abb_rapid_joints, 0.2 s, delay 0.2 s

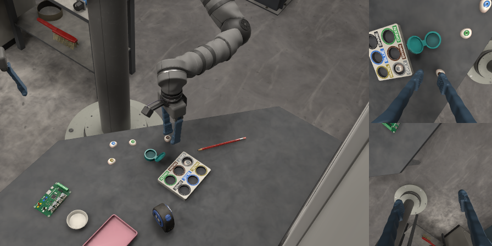R joints 90 57 -85 105 130 -116 76, 510 -307 995, 0 0 -100, 19 -98 0, 124. L joints 54 34 -58 96 95 -121 25, 574 200 848, 14 4 -99, -90 -41 -15, 33. Camera 1432 62 2048, -60 12 -79, 10 99 7
T_ROB_R: MoveAbsJ [89.9,57.3,-85.3,105.2,129.7,-115.9,75.7], vmax, fine, tool0;
T_ROB_R: g_MoveTo 124.0;
T_ROB_L: MoveAbsJ [53.8,34.1,-57.6,95.9,95.1,-121.4,24.8], vmax, fine, tool0;
T_ROB_L: g_MoveTo 32.7;

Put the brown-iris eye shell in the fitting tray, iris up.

T_ROB_L: MoveAbsJ [56.2,32.8,-59.4,91.4,105.5,-124.6,30.6], vmax, fine, tool0;
